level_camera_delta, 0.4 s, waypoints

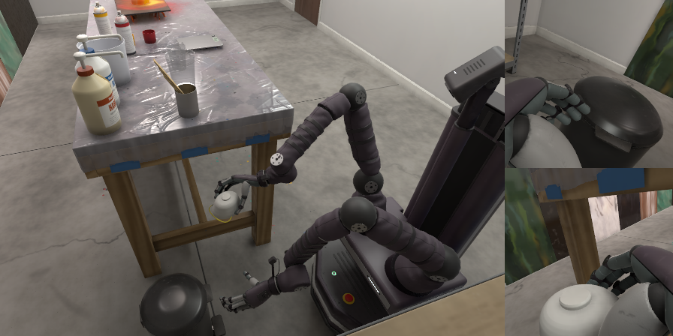R -94 900 819, -57 64 -51, -76 -17 63, 86, tips 15 -10 140, 20 89 141, 4 92 141, -12 91 136, -27 89 121. L -64 1137 617, -69 53 49, 59 2 80, 114, tips 15 24 137, 21 -109 141, 4 -109 140, -13 -110 136, -28 -111 118. Camera 1550, 0 66 75, 100 0 0

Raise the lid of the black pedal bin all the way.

R500558500500500500485t500504501i500496500m500499500r500500500l500501500 L500558500
